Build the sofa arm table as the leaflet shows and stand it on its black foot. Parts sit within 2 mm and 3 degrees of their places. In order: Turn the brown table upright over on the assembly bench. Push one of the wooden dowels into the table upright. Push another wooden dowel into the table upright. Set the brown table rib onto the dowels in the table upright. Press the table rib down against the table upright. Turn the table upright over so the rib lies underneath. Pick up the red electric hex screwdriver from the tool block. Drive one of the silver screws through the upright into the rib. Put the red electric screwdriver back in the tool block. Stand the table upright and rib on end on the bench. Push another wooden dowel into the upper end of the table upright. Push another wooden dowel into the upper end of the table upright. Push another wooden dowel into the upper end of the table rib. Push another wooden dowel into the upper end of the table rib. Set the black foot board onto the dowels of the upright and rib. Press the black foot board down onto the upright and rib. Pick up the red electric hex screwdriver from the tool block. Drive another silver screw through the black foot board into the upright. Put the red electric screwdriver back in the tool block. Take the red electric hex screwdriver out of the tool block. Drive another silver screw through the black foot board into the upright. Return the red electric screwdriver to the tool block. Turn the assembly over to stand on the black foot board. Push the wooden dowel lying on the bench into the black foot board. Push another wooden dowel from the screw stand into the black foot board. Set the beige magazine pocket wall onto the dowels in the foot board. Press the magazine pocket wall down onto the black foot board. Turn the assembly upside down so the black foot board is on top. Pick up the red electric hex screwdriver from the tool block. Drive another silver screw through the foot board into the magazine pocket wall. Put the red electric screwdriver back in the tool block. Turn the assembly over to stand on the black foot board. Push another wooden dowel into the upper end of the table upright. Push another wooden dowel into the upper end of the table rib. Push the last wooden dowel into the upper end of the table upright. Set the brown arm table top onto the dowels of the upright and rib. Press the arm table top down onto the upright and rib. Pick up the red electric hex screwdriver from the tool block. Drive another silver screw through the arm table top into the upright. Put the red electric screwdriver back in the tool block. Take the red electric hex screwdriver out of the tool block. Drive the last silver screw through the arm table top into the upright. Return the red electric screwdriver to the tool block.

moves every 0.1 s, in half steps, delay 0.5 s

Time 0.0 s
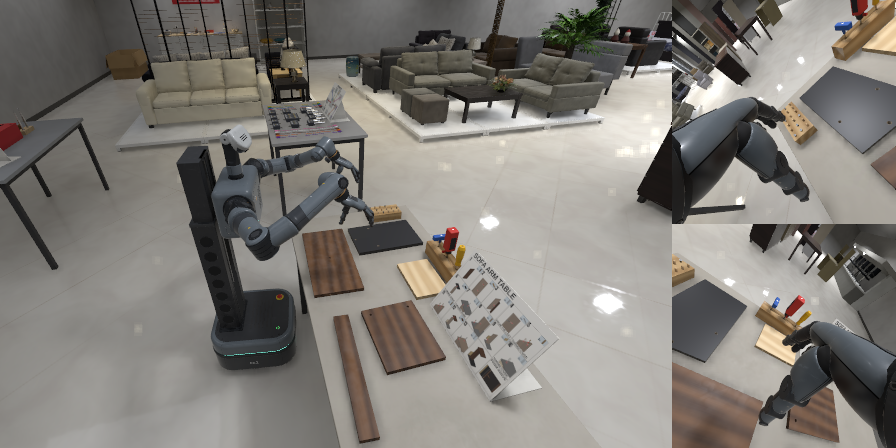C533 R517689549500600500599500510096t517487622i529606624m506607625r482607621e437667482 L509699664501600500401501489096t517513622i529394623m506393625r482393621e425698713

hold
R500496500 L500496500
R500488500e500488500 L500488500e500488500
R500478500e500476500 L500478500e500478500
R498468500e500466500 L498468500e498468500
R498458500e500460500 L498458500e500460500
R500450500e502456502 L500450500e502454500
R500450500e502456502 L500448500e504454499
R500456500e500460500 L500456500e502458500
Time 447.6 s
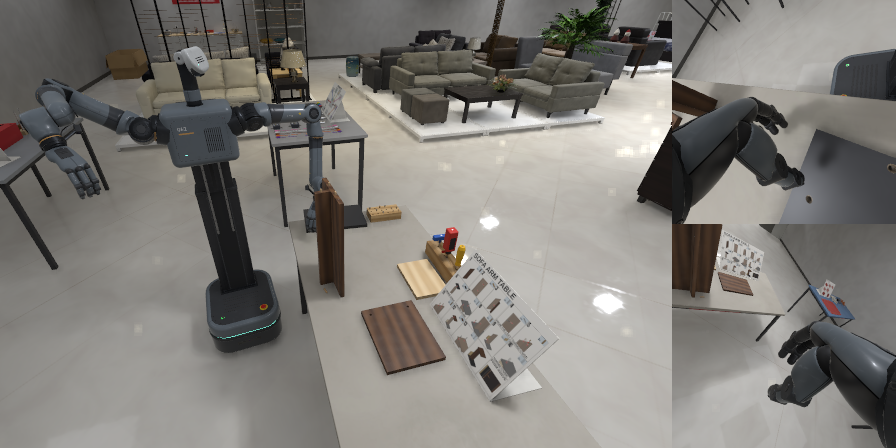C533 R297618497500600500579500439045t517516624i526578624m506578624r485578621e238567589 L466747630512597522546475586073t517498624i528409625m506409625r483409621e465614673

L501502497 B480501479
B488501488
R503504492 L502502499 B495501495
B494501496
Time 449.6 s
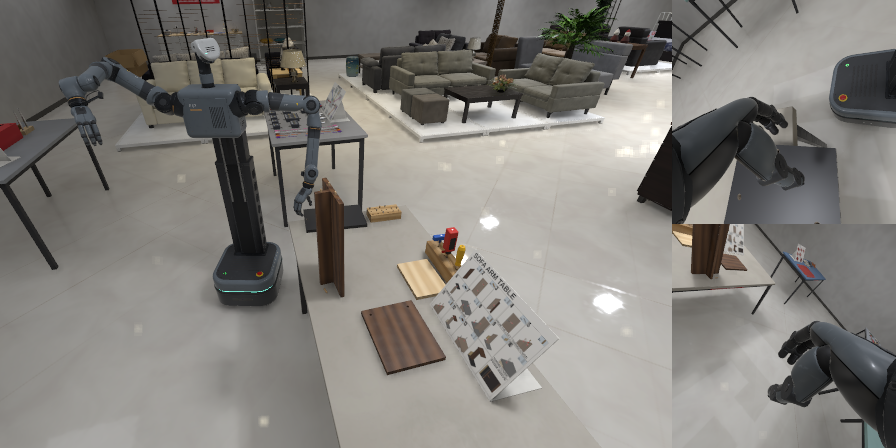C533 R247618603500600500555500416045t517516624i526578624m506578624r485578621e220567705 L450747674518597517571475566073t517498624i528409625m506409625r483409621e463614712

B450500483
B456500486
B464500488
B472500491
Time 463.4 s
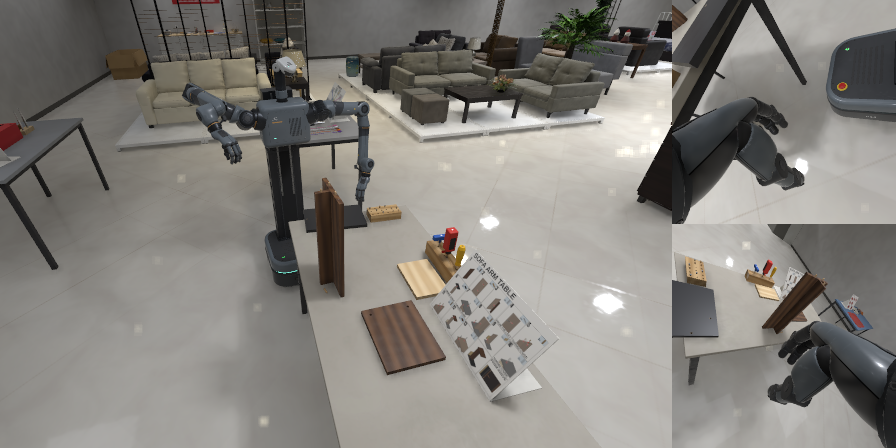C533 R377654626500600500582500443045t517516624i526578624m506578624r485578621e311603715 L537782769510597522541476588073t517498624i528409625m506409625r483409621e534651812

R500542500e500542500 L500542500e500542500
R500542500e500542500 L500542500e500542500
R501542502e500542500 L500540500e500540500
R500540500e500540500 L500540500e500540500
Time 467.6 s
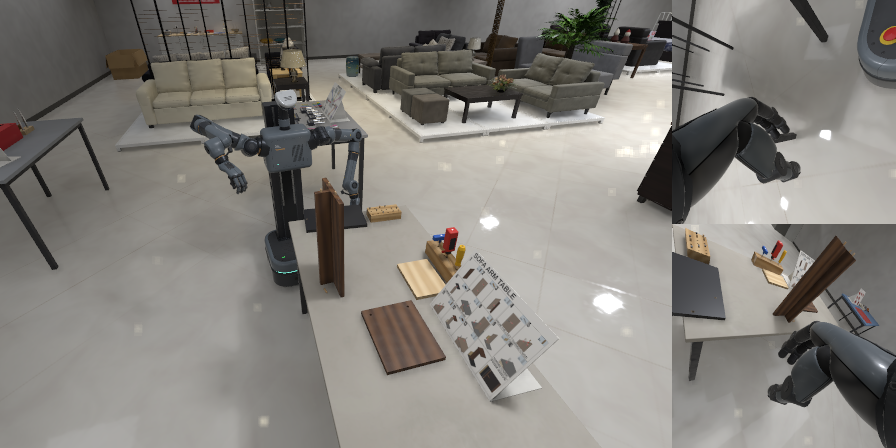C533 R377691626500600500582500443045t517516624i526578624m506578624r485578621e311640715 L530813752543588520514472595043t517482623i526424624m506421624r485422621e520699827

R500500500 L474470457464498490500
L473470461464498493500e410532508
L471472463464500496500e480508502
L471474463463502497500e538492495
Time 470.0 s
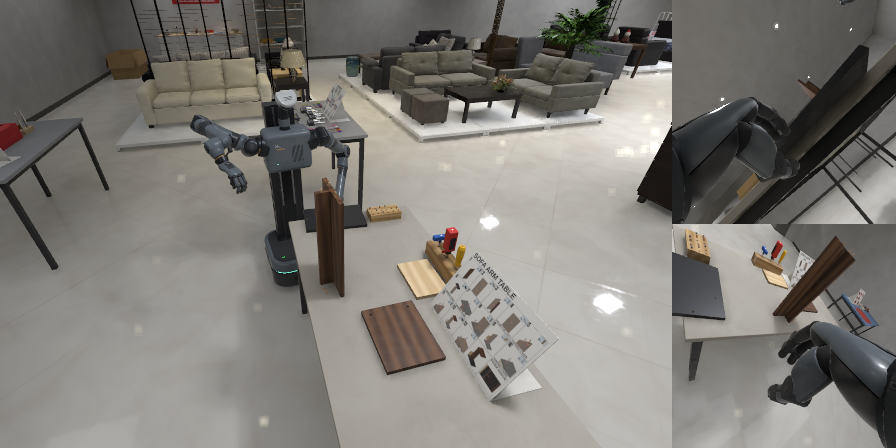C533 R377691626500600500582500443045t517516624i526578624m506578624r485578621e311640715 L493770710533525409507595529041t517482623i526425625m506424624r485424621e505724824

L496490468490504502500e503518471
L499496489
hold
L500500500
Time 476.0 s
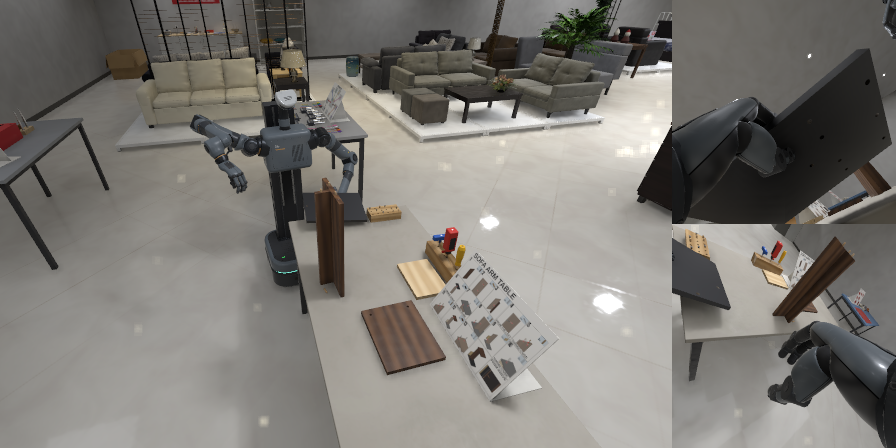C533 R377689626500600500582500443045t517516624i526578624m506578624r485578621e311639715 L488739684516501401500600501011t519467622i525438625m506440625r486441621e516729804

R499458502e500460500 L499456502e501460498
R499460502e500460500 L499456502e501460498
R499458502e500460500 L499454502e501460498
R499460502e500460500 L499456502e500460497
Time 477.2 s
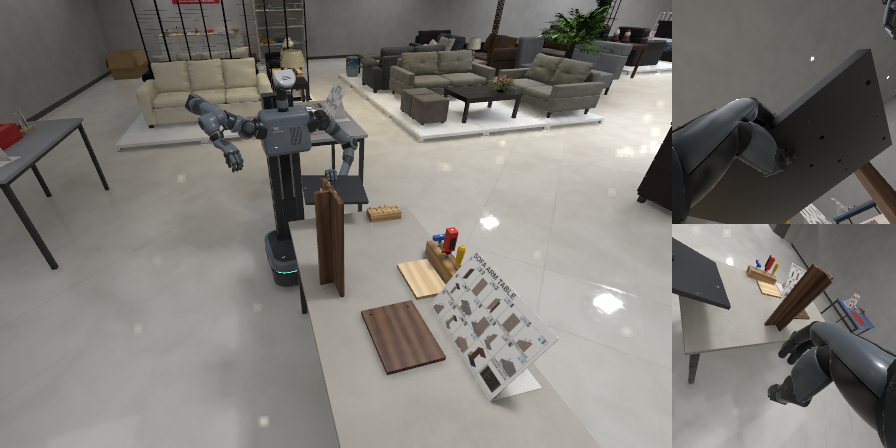C533 R377660626500600500582500443045t517516624i526578624m506578624r485578621e311609715 L488709684516500401500600500011t519467622i525438625m506440625r486441621e516700805

R499458502e500458500 L499454502e500460500
R497458503e500460500 L499456502e500460500
R497462503e500458500 L499460502e500460497
R499470502e500458500 L499468502e498464496
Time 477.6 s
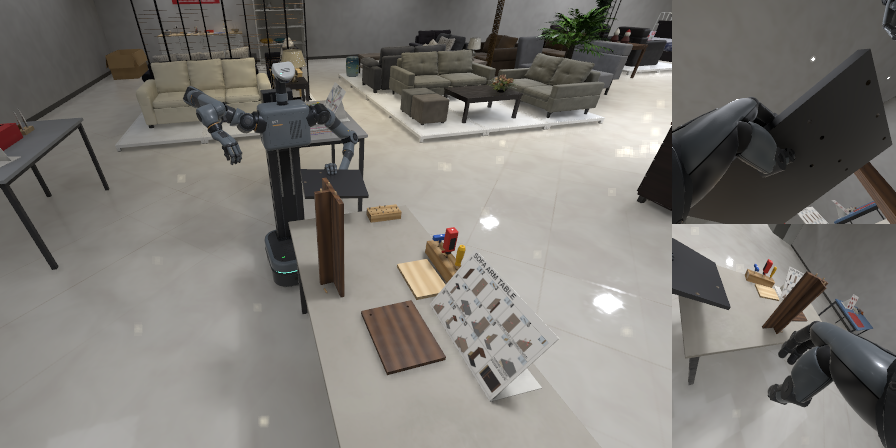C533 R377650626500600500582500443045t517516624i526578624m506578624r485578621e311600715 L488700684516500401500600500011t518467622i525439625m506440625r486441621e516690804

R499482502e500472500 L500478500e498478496
Re500490500 Le498494499
hold
hold
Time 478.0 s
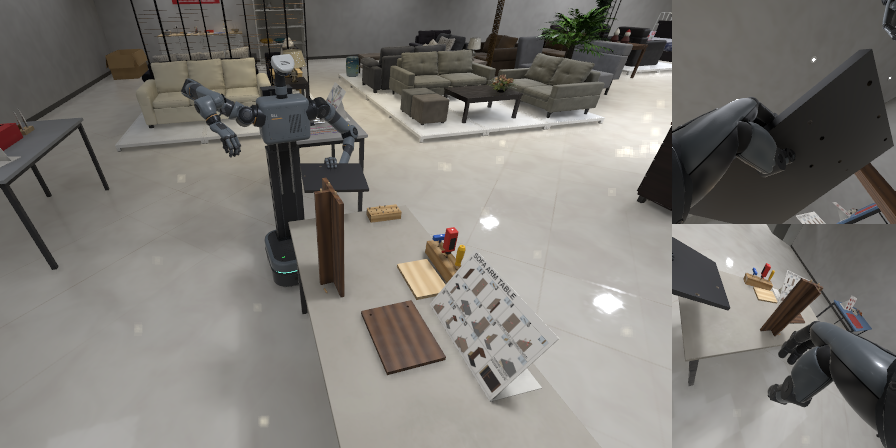C533 R377642626500600500582500443045t517516624i526578624m506578624r485578621e311591715 L488691684516500401500600500011t518467622i525439625m506440625r486441621e516681804

hold
hold
L525466498491492498500
L552436494490484497500t503460479i497531483r501507497
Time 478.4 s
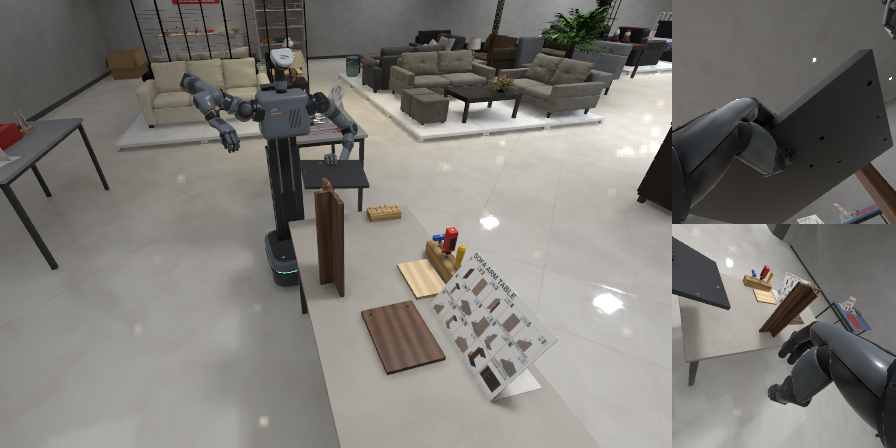C533 R377639626500600500582500443045t517516624i526578624m506578624r485578621e311587715 L488688684516500401500600500011t518467622i525439625m506440625r486441621e516678804

L562424492488480495500
L560428493488480495500
L562424492488482495500
L559428492490482494500
L559426492490482494500
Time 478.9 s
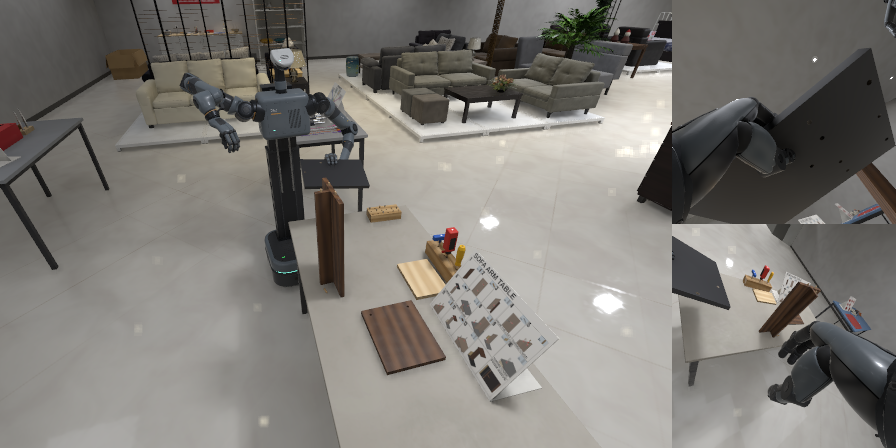C533 R377639626500600500582500443045t517516624i526578624m506578624r485578621e311587715 L490686684518499402500600499011t518467622i525439625m506440625r486441621e516678804

L559426492488482495500
L559426492488480495500
L560428491490480494500e502506491
L559426492490482494500
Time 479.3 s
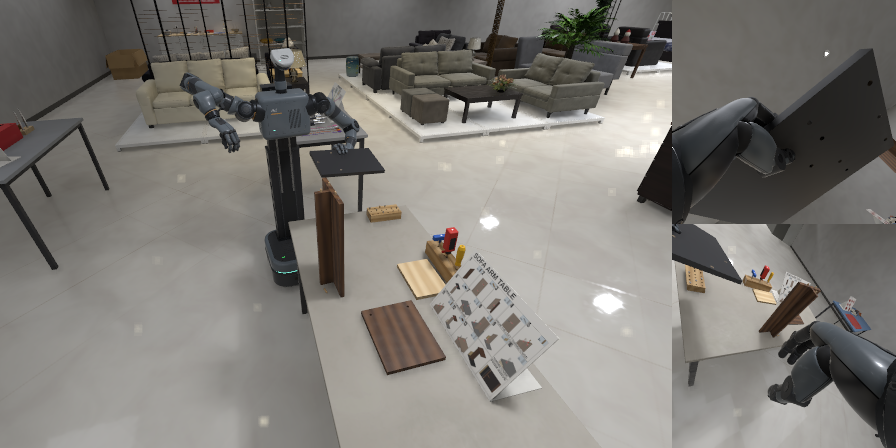C533 R377638626500600500582500443045t517516624i526578624m506578624r485578621e311587715 L506668682533493406504600493011t518467622i525439625m506440625r486441621e519674806

L559426492488482495500
L559426492488482493500
L560428491490482494500
L560428491490482494500
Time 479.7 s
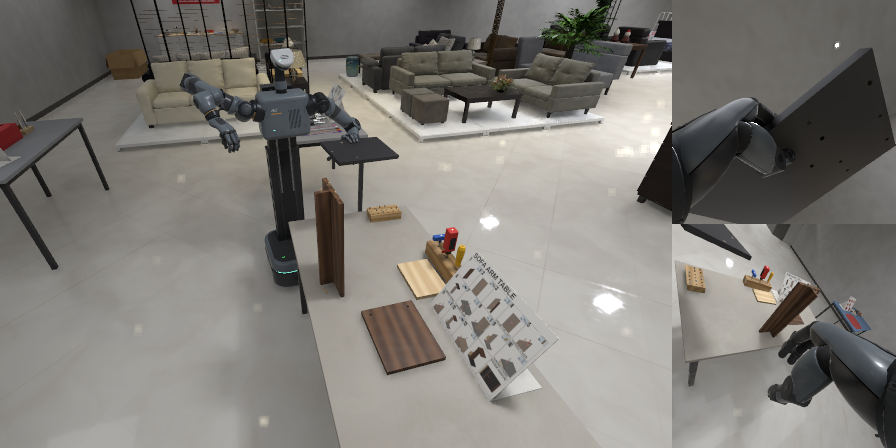C533 R377638626500600500582500443045t517516624i526578624m506578624r485578621e311587715 L520652680546487412507599489011t518467622i525439625m506440625r486441621e520674804

L556432492490482494500
L532454496
hold
L496494502
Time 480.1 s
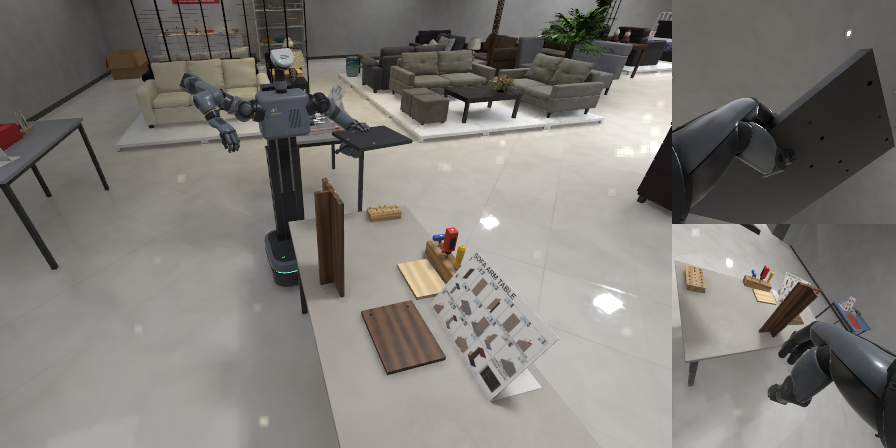C533 R377639626500600500582500443045t517516624i526578624m506578624r485578621e311587715 L532639678556481419511598485011t518467622i525439625m506440625r486441621e522674801

hold
hold
L499496502498498496500
R499496502 L499492502
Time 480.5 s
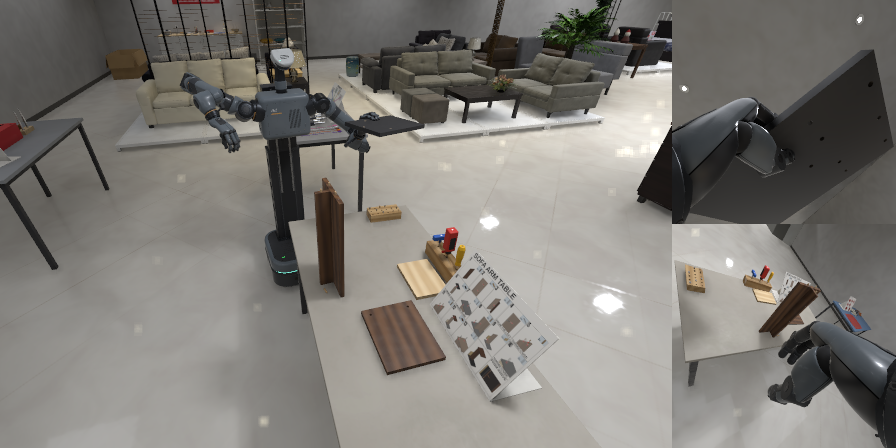C533 R377639626500600500582500443045t517516624i526578624m506578624r485578621e311587715 L544626677564476427515597481011t517467622i525439625m506440625r486441621e524675795

R499488502e500490500 L499482502e501488498
R496474502e500474500 L496470502e503474500
R496462502e500462500 L496458502e503460500
R497454503e500458500 L497450503e503456500
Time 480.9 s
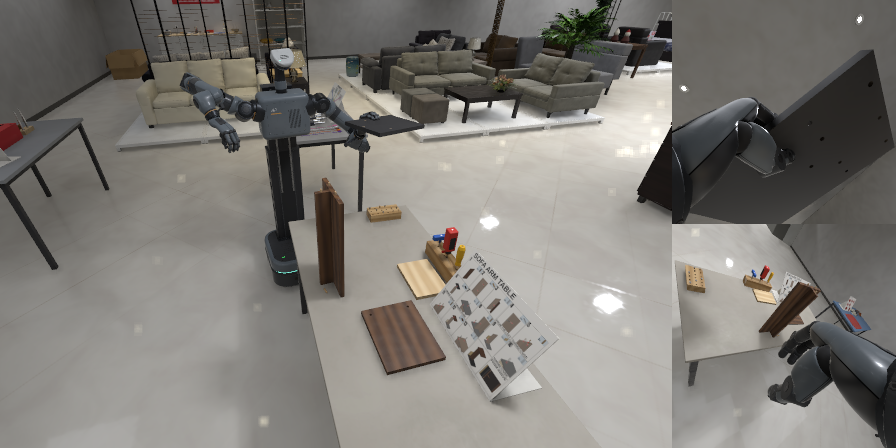C533 R377638626500600500582500443045t517516624i526578624m506578624r485578621e311587715 L544626677564476427515597481011t517467622i525439625m506440625r486441621e524675795

R497446503e500458500 L497440503e504454498
R497448503e500458500 L499442502t503461480i497532483m500517490e504454498
R499454502e500458500 L499450502e503456500
R497458500e500458500 L497456500e502456501
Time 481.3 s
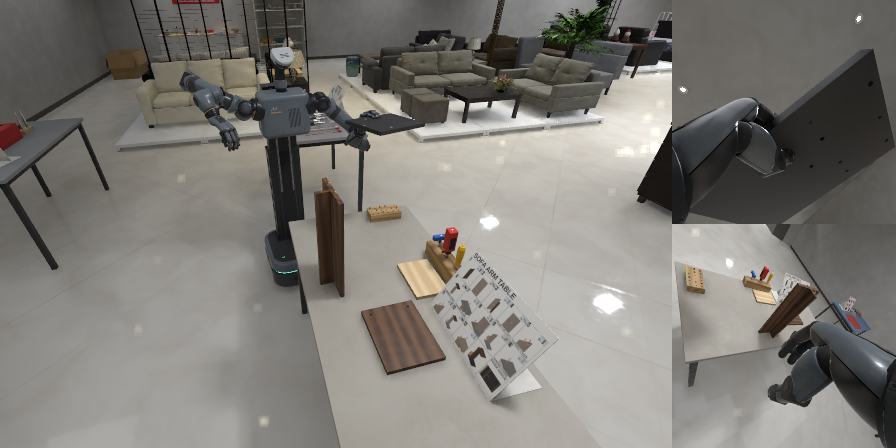C533 R377635626500600500582500443045t517516624i526578624m506578624r485578621e311585715 L544623677565476427515597482011t517467622i525439625m506440625r486441621e524672795

R496456502e500458500 L497452500e503454500
R497456503e500456500 L497452503e503454500
R497456503e500456500 L497452503e503454500
R497458503e500456500 L497454503e503456500
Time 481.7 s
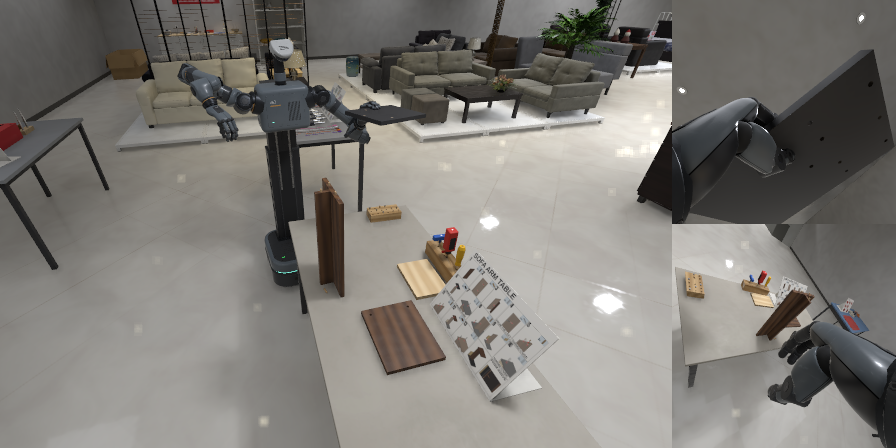C533 R377625626500600500582500443045t517516624i526578624m506578624r485578621e311575715 L544612677565476427515597482011t517467622i525439625m506440625r486441621e524663794

R499458502e500458500 L497454500e503456500
R497458500e500456500 L497452500e503456500
R496456502e500456500 L499450502e503456500
R496458502e502456501 L497454503e503454500
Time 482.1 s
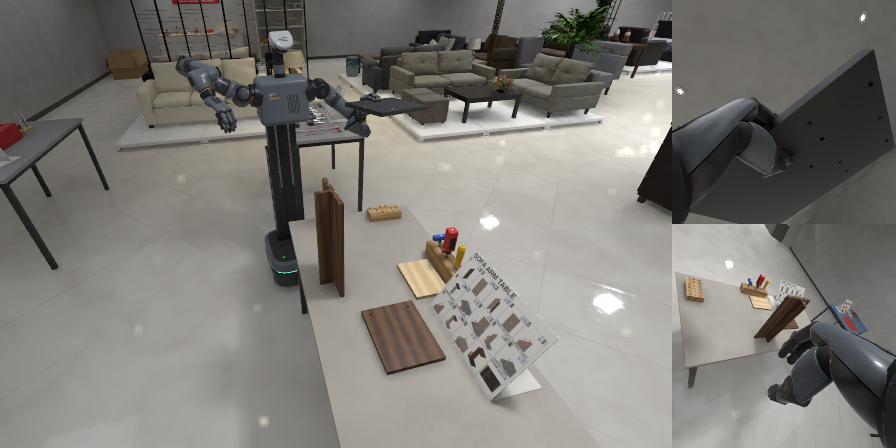C533 R377615626500600500582500443045t517516624i526578624m506578624r485578621e311566715 L544602677565476427515597482011t517467622i525439625m506440625r486441621e524653795

R497468503e500456500 L496464502e502456501
R497480503e500470500 L496476502e502470501
hold
L499494502
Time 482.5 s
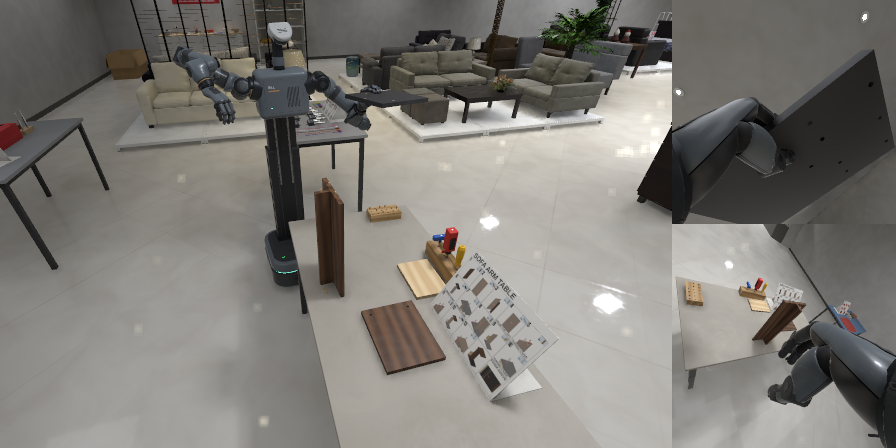C533 R377604626500600500582500443045t517516624i526578624m506578624r485578621e311554715 L544592677565476427515597482011t517467622i525439625m506440625r486441621e524641795

hold
hold
hold
B500500499
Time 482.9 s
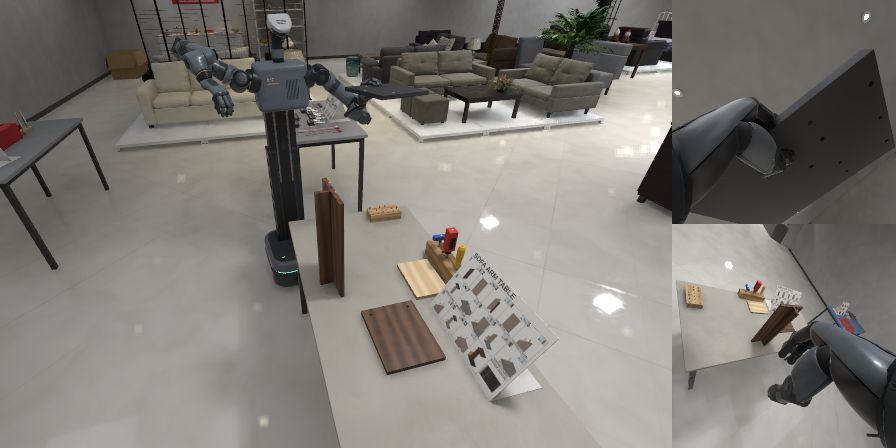C533 R377599626500600500582500443045t517516624i526578624m506578624r485578621e311547715 L544586677564476427516597482011t517467622i525439625m506440625r486441621e524635795

B501500495
B502500487
B504500478
L494494498 B505500470
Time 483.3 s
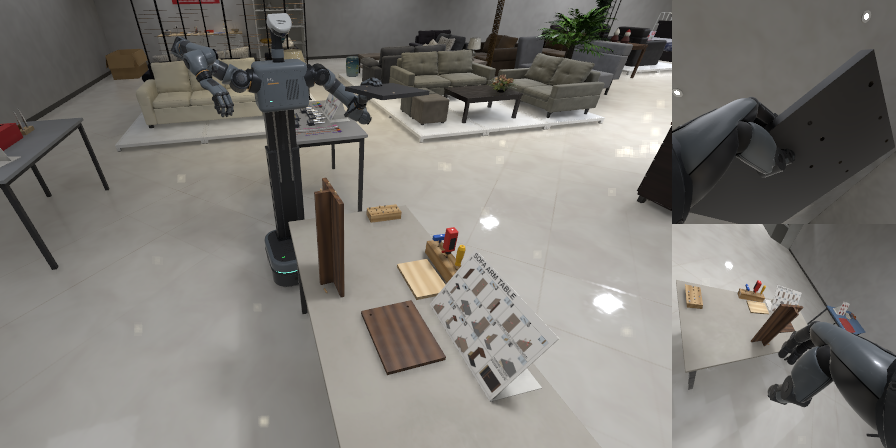C533 R377599626500600500582500443045t517516624i526578624m506578624r485578621e311548715 L544586677565476427515597482011t517467622i525439625m506440625r486441621e524635795

R493502499 B507500463
L494494498498502496500 B508500456
B509500450
R496498502 B510499444
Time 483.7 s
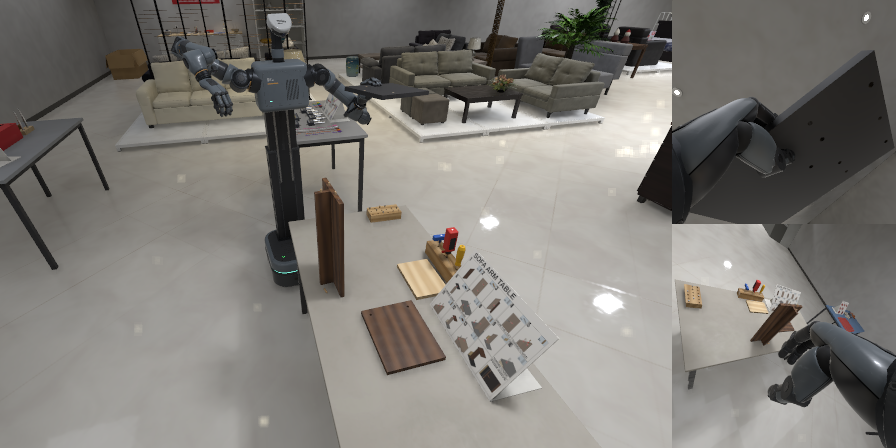C533 R375598627500600500582500442045t517516624i526578624m506578624r485578621e310547716 L543586675564476427515597482011t517467622i525439625m506440625r486441621e524635793

L496494502 B511499439
B512499434
B513499429
B514499425
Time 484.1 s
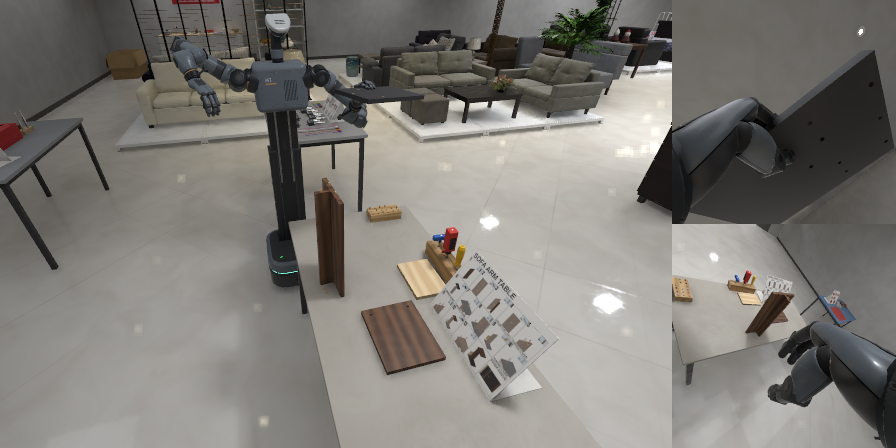C533 R360599629500600500575500434045t517516624i526578624m506578624r485578621e306547725 L532586658555476420513597480011t517467622i525439625m506440625r486441621e527635778

R496500505 B514499422
L495494503 B514499420
R497498505 B515499418
B515499416
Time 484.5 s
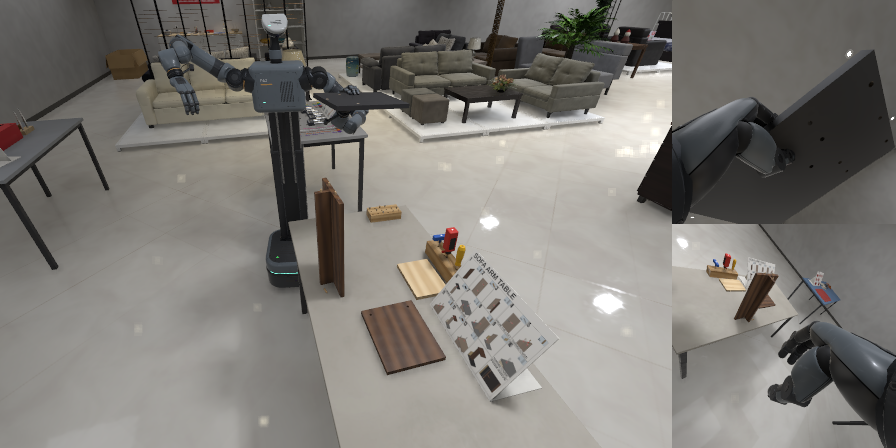C533 R337598636500600500562500421045t517516624i526578624m506578624r485578621e301547741 L511586634539476411509597478011t517467622i525439625m506440625r486441621e528635752

B515499416
B515499418
B515499419
B514499422
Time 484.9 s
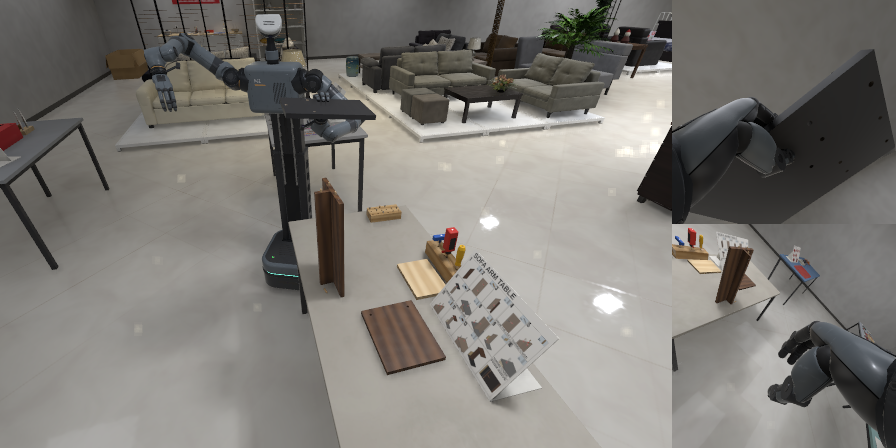C533 R308599652500600500542500409045t517516624i526578624m506578624r485578621e298547762 L478586609517476404504597477011t517467622i525439625m506440625r486441621e521635721

B514499425
B513499429
Lt503461481i497532482m500517490 B512499433
B511499438
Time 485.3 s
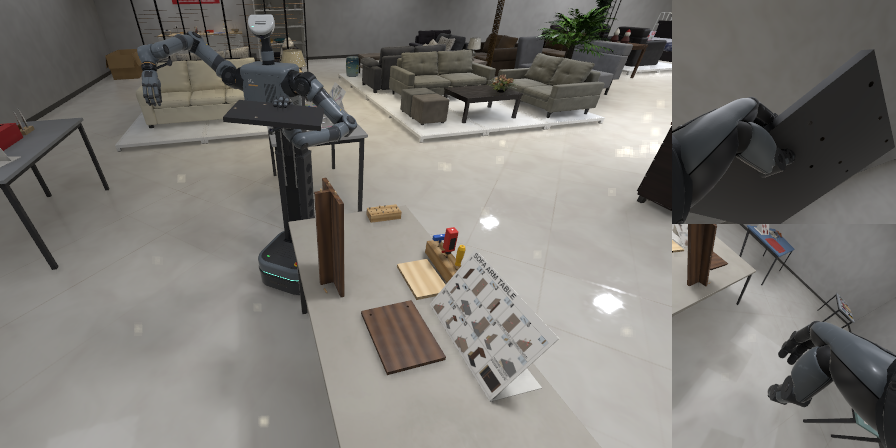C533 R283599676500600500517500402045t517516624i526578624m506578624r485578621e301547785 L436586591493476403498597476011t517467622i525439625m506440625r486441621e507635688

R503498503 L503494503 B511499444
B509499451
B508499458
R504498503 L506494503 B507499464
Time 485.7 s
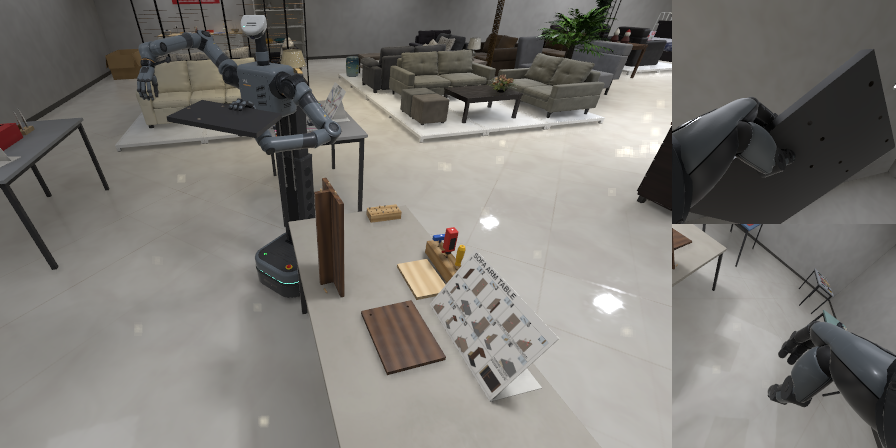C533 R266599702500600500494500400045t517516624i526578624m506578624r485578621e309547805 L395586585470476407493597477011t517467622i525439625m506440625r486441621e486635663

B505499471
B504499479
R504498502 B503499486
R503498501 L506494501 B501499494
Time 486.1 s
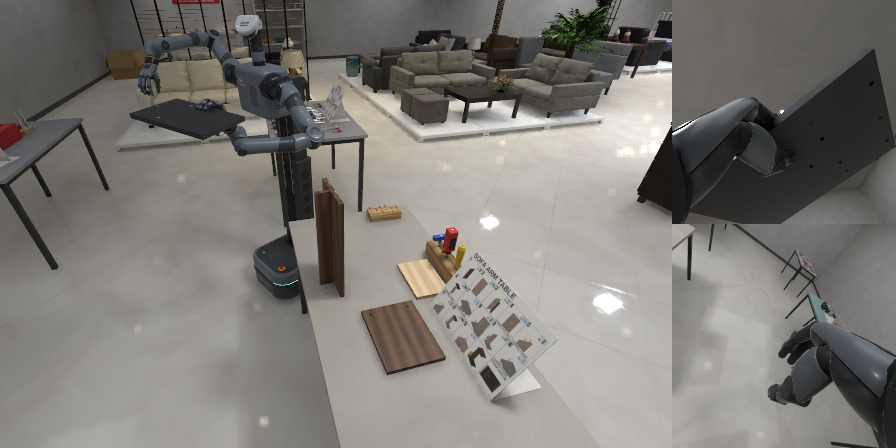C533 R257599725500600500477500403045t517516624i526578624m506578624r485578621e317547818 L364586587455476414489597479011t517468622i525439625m506440625r486441621e468635648

B501499499
B504499502
B508500505
B511500508
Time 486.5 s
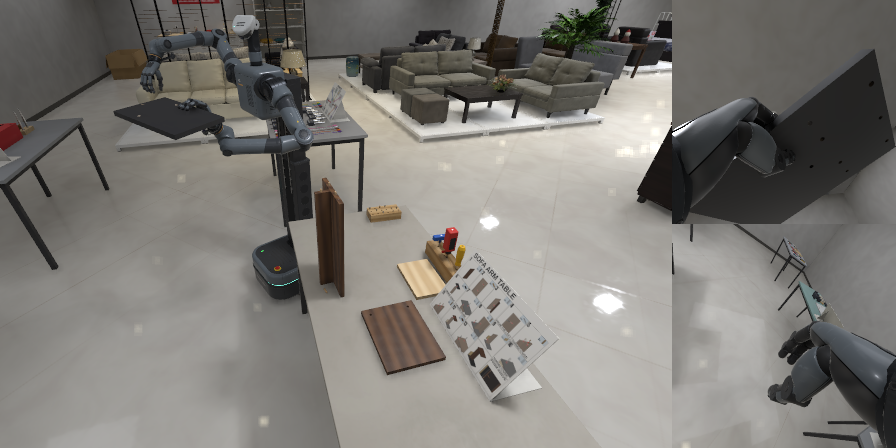C533 R255599737500600500468500405045t517516624i526578624m506578624r485578621e323547824 L348586590447476419487597480011t517468622i525439625m506441625r486441621e457635641

B515500510
L496498501 B519500512
B522500515
B525500517
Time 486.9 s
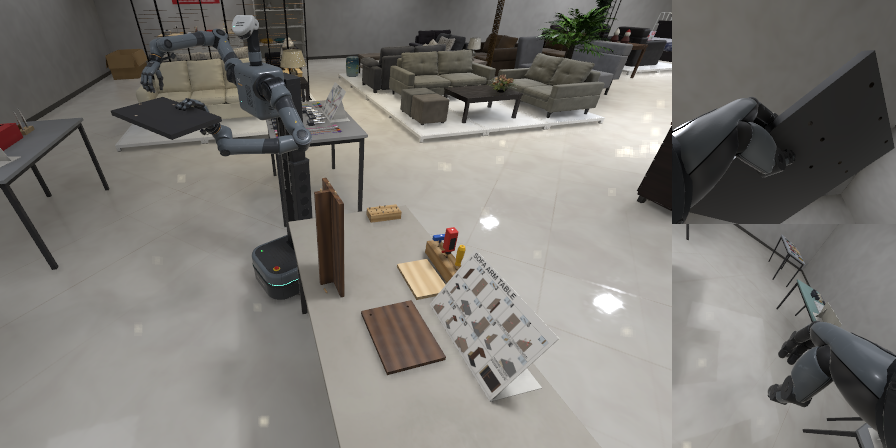C533 R254598738500600500467500406045t517516624i526578624m506578624r485578621e323548825 L347586590446476419487597480011t517468622i525439625m506441625r486441621e455635640

B528500519
B532500521
R500500500 L500496500 B535501523
L500496500497498502500 B538501525
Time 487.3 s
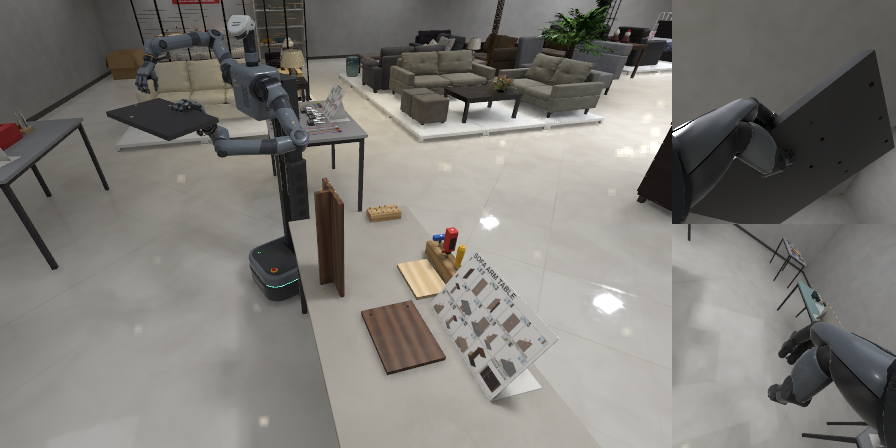C533 R248598730500600500469500405045t517516624i526578624m506578624r485578621e313548817 L344586584448476418487597480011t517468622i525439625m506441625r486441621e451635636

B541501526
R500500500 B544501527
B547502529
B550502530
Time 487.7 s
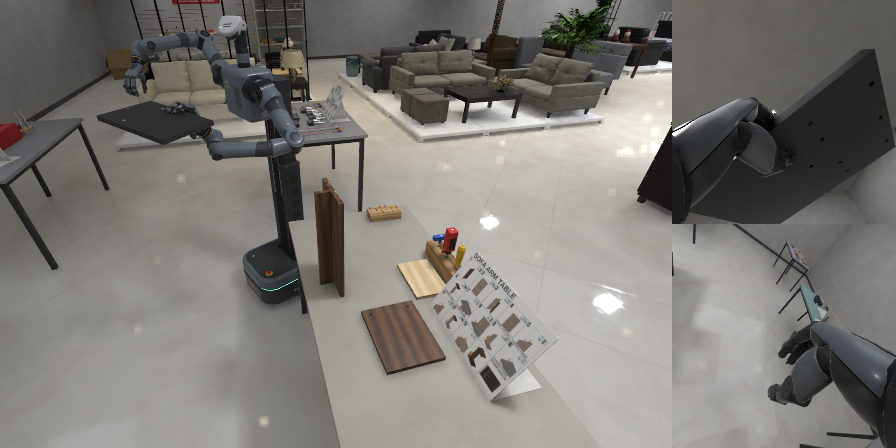C533 R238598715500600500473500404045t517516624i526578624m506578624r485578621e298548804 L341586574452476416488597479011t517468622i525439625m506441625r486441621e445635630

B553502529
B555502530
B557502532
B559503533
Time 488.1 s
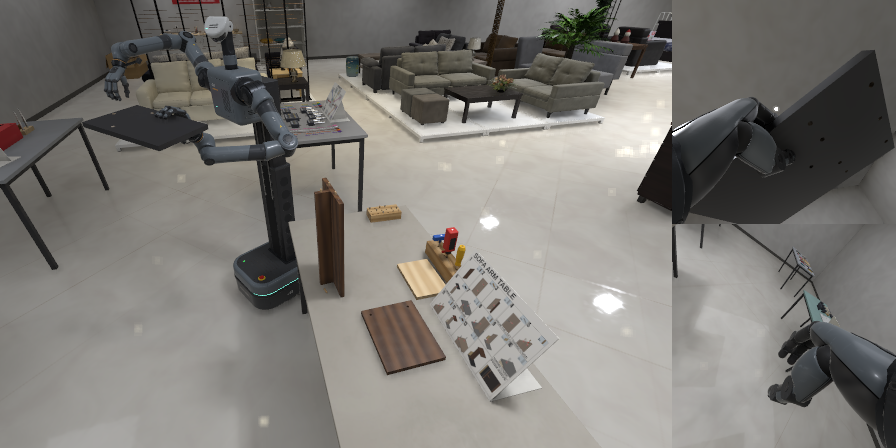C533 R226598691500600500481500402045t517516624i526578624m506578624r485578621e278548784 L339586558459476412490597479011t517468622i525439625m506441625r486441621e438635623

B561503533
B563503533
B566503532
B567503534
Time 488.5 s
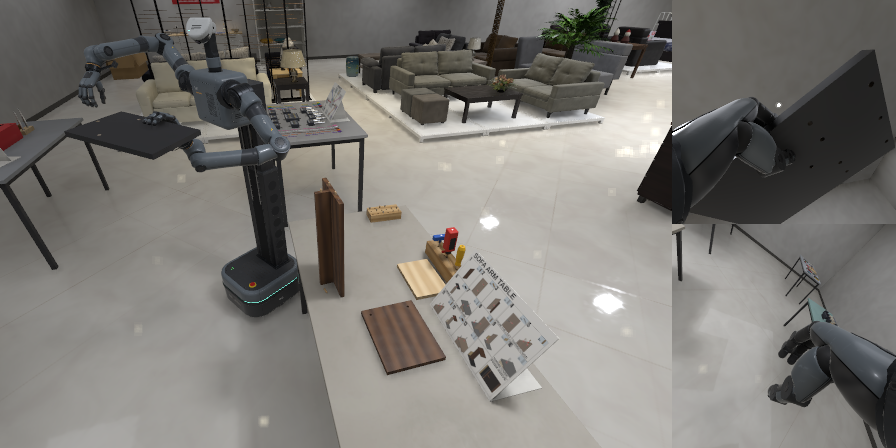C533 R212598661500600500490500401045t517516624i526578624m506578624r485578621e255548757 L337586539467476409492597478011t517468622i525439625m506441625r486441621e430635611

B570503535
R500500500 B571503536
B571503537
L502496500 B571503538
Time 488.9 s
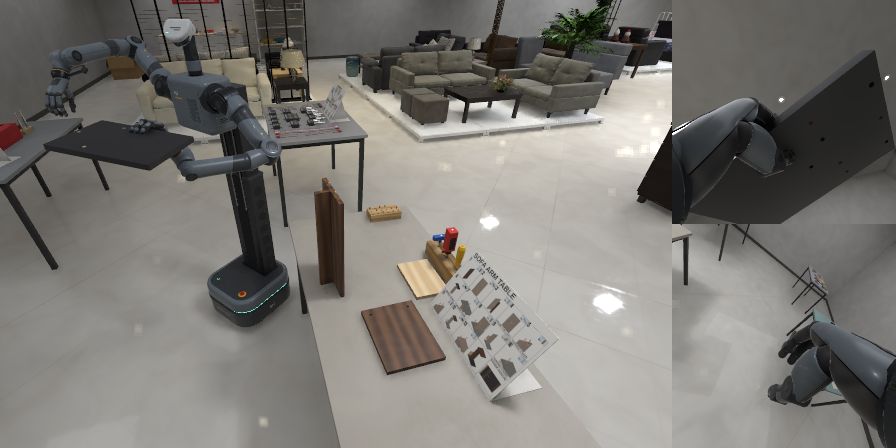C533 R202598629500600500499500400045t517516624i526578624m506578624r485578621e238548733 L337586519476476406494597477011t517468622i525439625m506441625r486441621e424635602

B574503538
B574503538
Lt504460480i497533481r500506498 B574503539
B575503540
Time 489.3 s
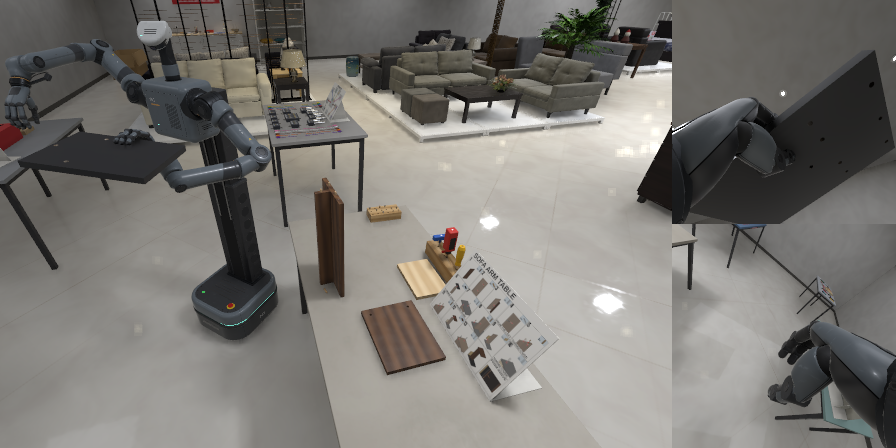C533 R192598587500600500510500401045t517516624i526578624m506578624r485578621e216548695 L339586494487476404497597476011t517468622i525439625m506441625r486441621e415635585

B575503539
B575503539
B575503540
B575503540
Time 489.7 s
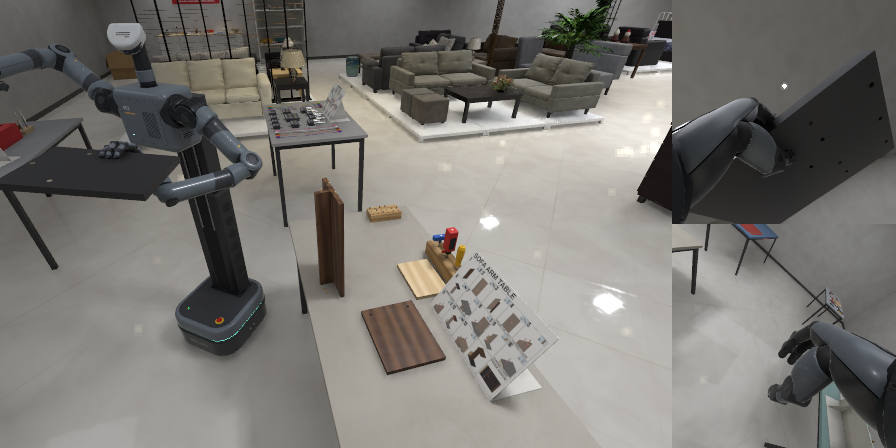C533 R187598537500600500524500403045t517516624i526578624m506578624r485578621e194548641 L345586464500476403500597476011t517468622i525439625m506441625r486441621e408635563

B574503539
B575503539
B573503538
B572503538
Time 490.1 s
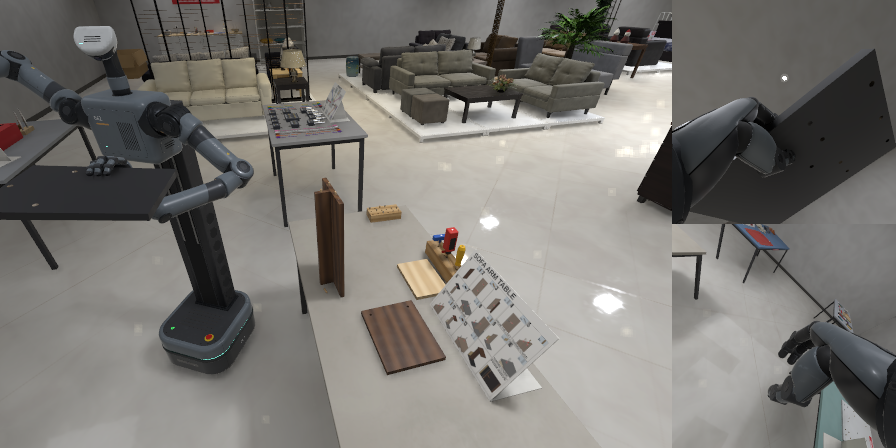C533 R187599496500600500534500406045t517516624i526578624m506578624r485578621e185548607 L353586441511476403502597476011t517468622i525440625m506441625r486441621e405635549

B571503538
B570503537
B568503535
B568503534
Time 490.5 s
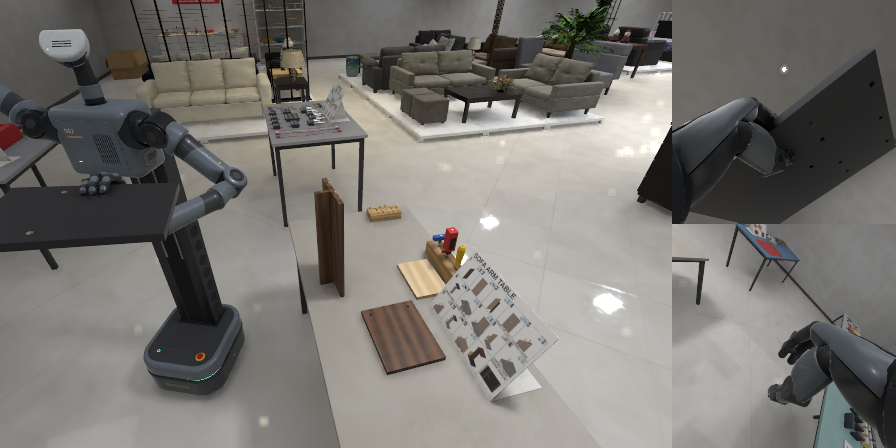C533 R195599444500600500547500412045t517516624i526578624m506578624r485578621e176548548 L366586413524476406506597477011t517468622i525440625m506441625r486441621e403635525

B565502533
B564502532
B562502532
B559502531
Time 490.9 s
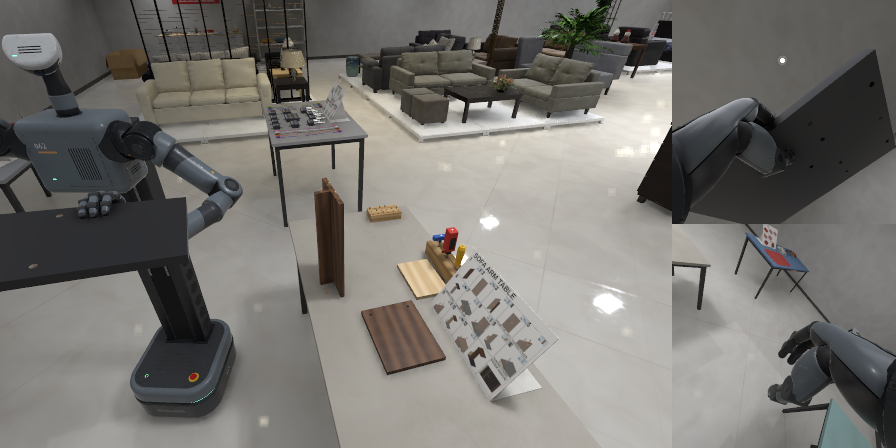C533 R207599402500600500557500418045t517516624i526578624m506578624r485578621e176548502 L381586391535476409508597478011t517468622i525440625m506441625r486441621e404635507

B557502529
B555502528
B552502526
B550501524
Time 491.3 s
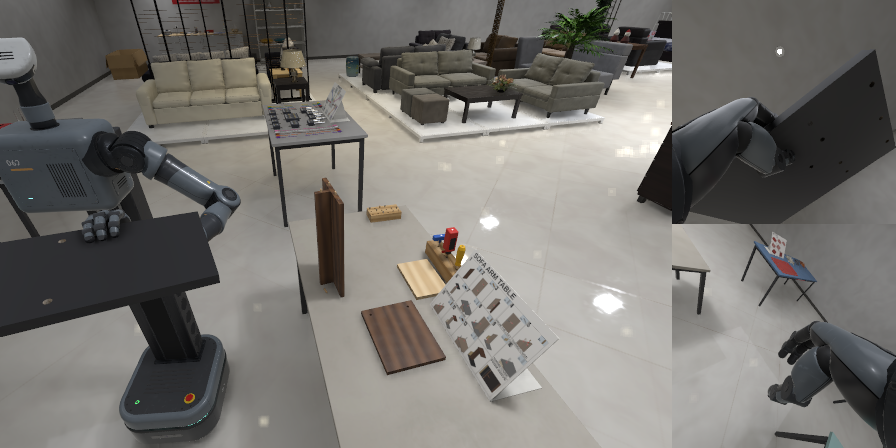C533 R222599364500600500566500425045t517516624i526578624m506578624r485578621e181548462 L396586372545476414511597479011t517468622i525440625m506441625r486441621e406635490

B547501522
R496498507 B545501521
B541501521
B538501518
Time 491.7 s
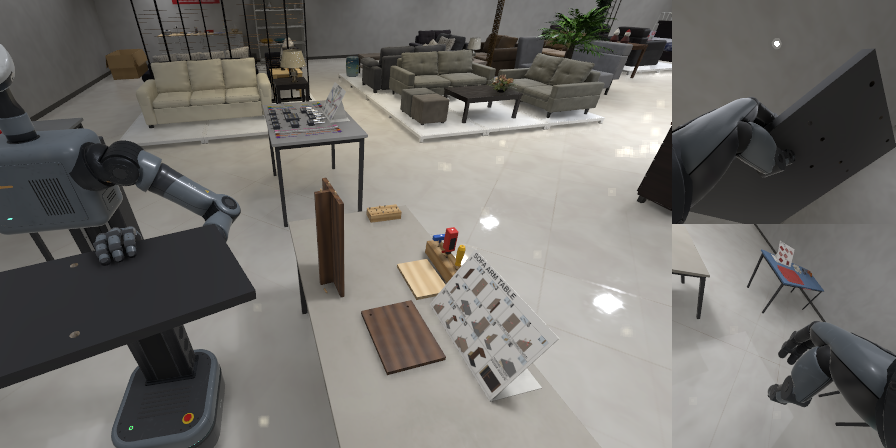C533 R237599337500600500572500431045t517516624i526578624m506578624r485578621e186548435 L410586360552476418512597480011t517468622i525440625m506441625r486441621e409635480

R495498506 L496494505 B535501516
B532500515
B529500513
B525500512
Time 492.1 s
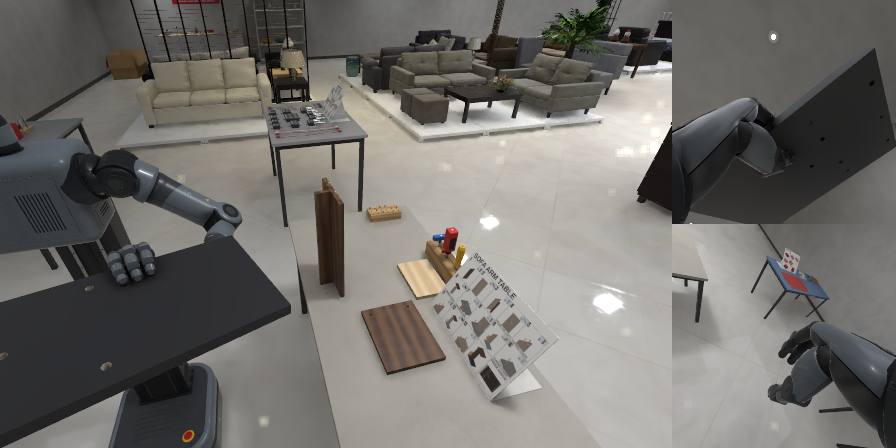C533 R255599309500600500578500437045t517516624i526578624m506578624r485578621e197548400 L425586347559476423514597481011t517468622i525440625m506441625r486441621e414635466

B522500511
B519500509
B516500508
B512500507
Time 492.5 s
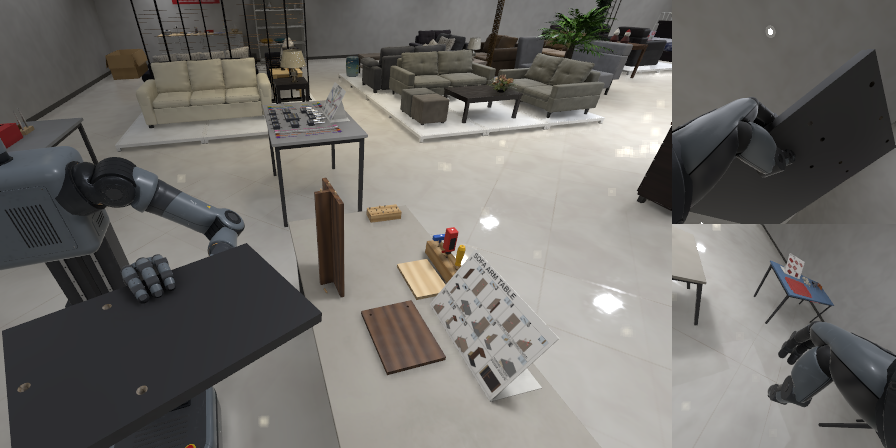C533 R266599294500600500581500441045t517516624i526578624m506578624r485578621e202548385 L434586340563476426515597482011t517468622i525440625m506441625r486441621e417635459

B508500506
R496498505 B505500505
hold
hold
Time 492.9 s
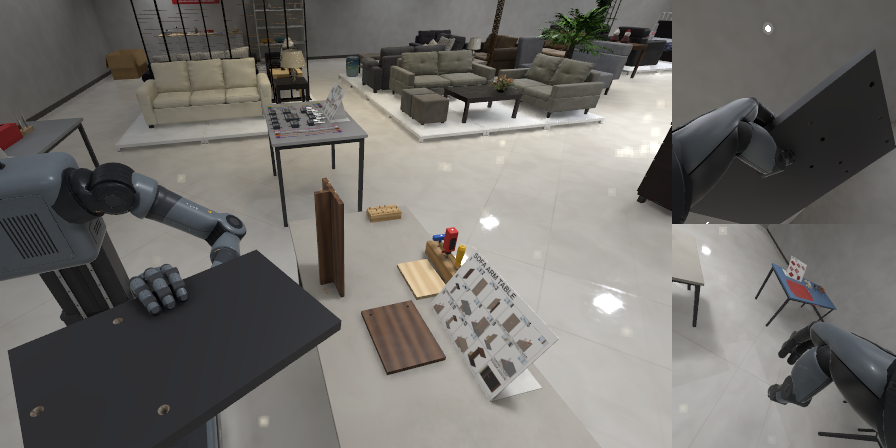C533 R274599283500600500583500444045t517516624i526578624m506578624r485578621e207548372 L441586335565476428516597482011t517468622i525440625m506441625r486441621e420635453

hold
hold
hold
hold
